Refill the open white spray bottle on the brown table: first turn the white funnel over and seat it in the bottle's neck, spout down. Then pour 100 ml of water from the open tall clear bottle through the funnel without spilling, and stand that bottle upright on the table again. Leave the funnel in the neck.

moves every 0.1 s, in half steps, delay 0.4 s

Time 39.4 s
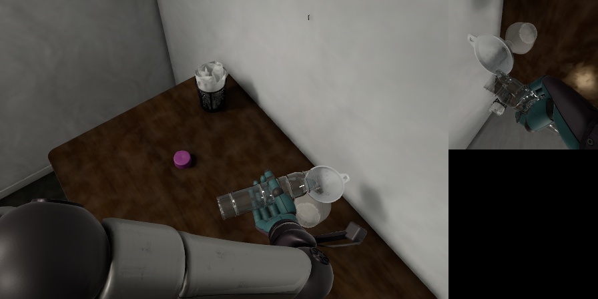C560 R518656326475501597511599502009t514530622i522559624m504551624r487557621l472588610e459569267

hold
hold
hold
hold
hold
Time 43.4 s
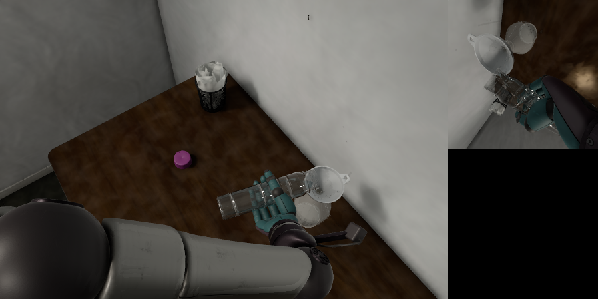C560 R518656326475501597511599502009t514530622i522559624m504551624r487557621l472588610e459569267

R498496501499500504500
R498496501497500505500
R498496501499500504500
R498496501499500504500
hold
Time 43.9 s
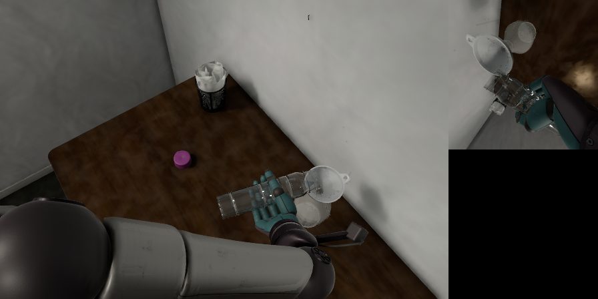C560 R518656326475500597509600502009t514530622i522559624m504551624r487557621l472588610e459569268

R498498499499500502500
hold
hold
hold
hold
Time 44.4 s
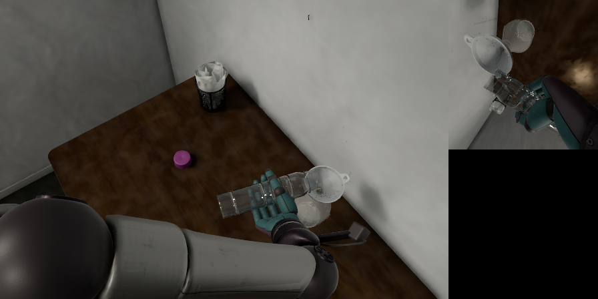C560 R518656326475500597506600501009t514530622i522559624m504551624r487557621l472588610e459570268

hold
hold
hold
hold
hold
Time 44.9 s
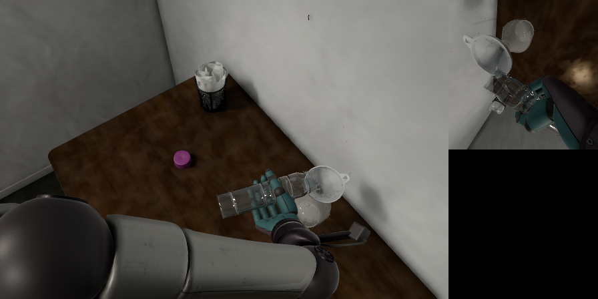C560 R518656326475500597505600501009t514530622i522559624m504551624r487557621l472588610e459570269

hold
hold
hold
hold
hold
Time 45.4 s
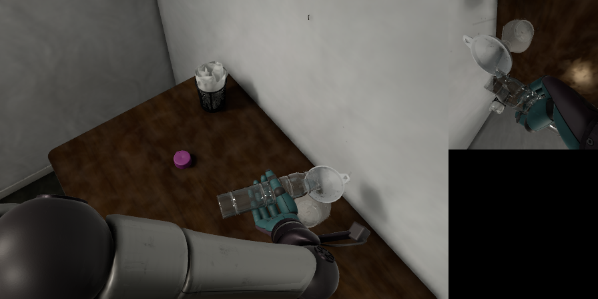C560 R518656326475500597505600501009t514530622i522559624m504551624r487557621l472588610e459570269

hold
hold
hold
hold
hold
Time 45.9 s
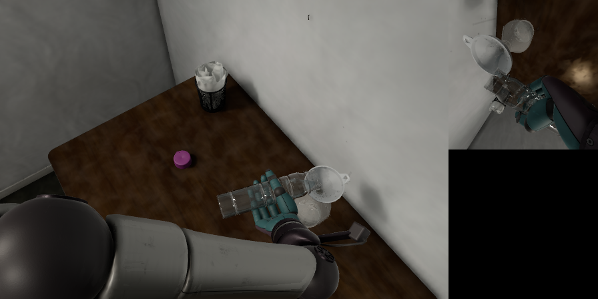C560 R518656326475500597505600501009t514530622i522559624m504551624r487557621l472588610e459570269

hold
hold
hold
hold
hold
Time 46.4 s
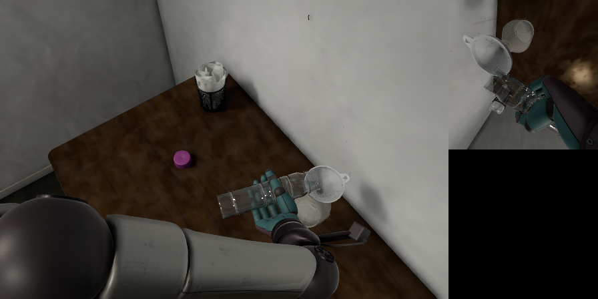C560 R518656326475500597505600501009t514530622i522559624m504551624r487557621l472588610e459570269

hold
hold
hold
hold
hold
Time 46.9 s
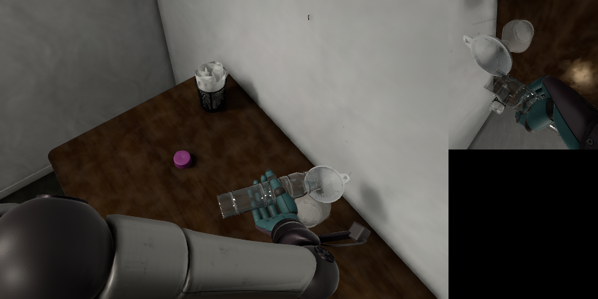C560 R518656326475500597505600501009t514530622i522559624m504551624r487557621l472588610e459570269

hold
hold
hold
hold
hold
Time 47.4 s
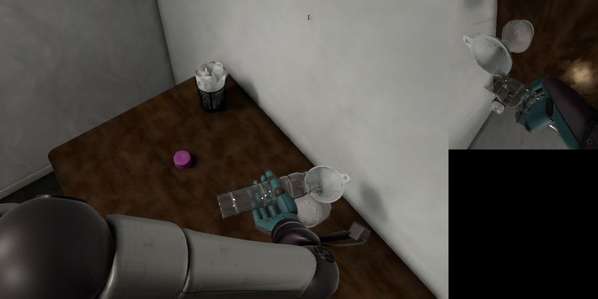C560 R518656326475500597505600501009t514530622i522559624m504551624r487557621l472588610e459570269

hold
hold
hold
hold
hold
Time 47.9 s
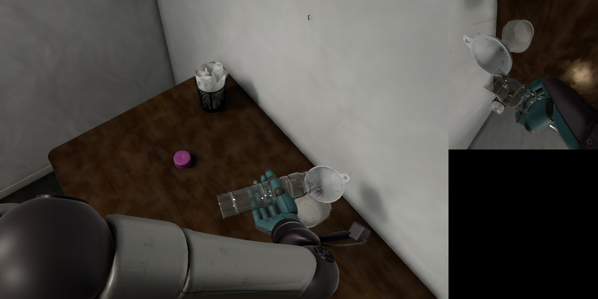C560 R518656326475500597505600501009t514530622i522559624m504551624r487557621l472588610e459570269

hold
hold
hold
hold
hold
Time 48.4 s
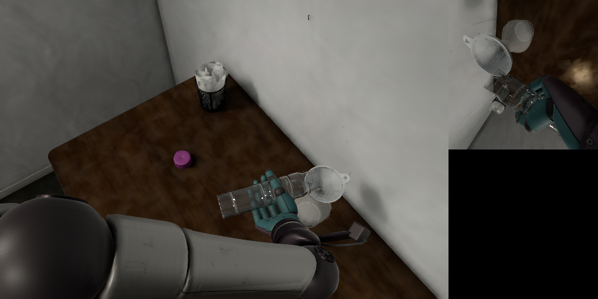C560 R518656326475500597505600501009t515530622i522559624m504551624r487557621l472588610e459570269

hold
hold
hold
hold
hold
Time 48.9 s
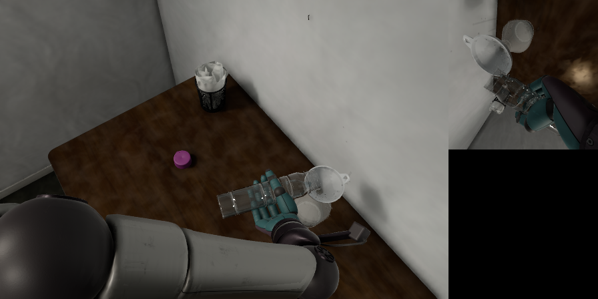C560 R518656326475500597505600501009t515530622i522559624m504551624r487557621l472588610e459570269

hold
hold
hold
R498496501
hold
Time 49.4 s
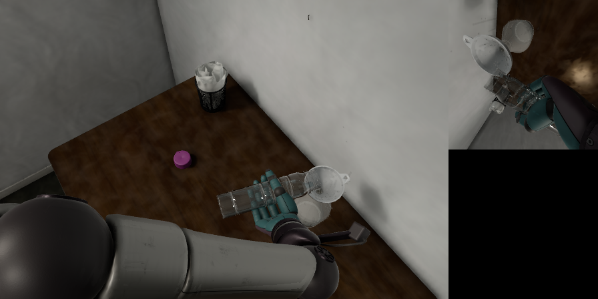C560 R518656326475500597505600501009t515530622i522559624m504551624r487557621l472588610e459570269

R498496501501500502500
hold
hold
hold
R498498501498500501500
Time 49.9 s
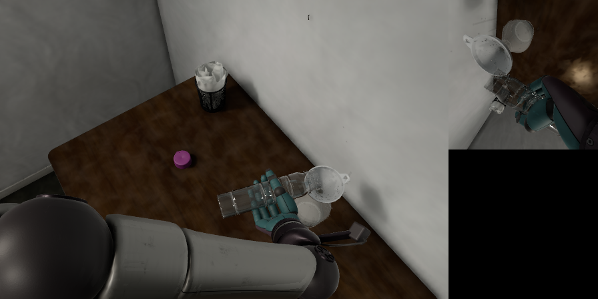C560 R518655326475500597505600501009t515530622i522559624m504551624r487557621l472588610e459570269

hold
hold
hold
hold
hold
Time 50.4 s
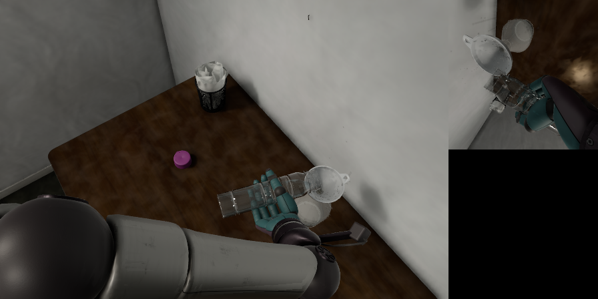C560 R518655326475500597504600501009t515530622i522559624m504551624r487557621l472588610e459570269

hold
hold
hold
hold
hold
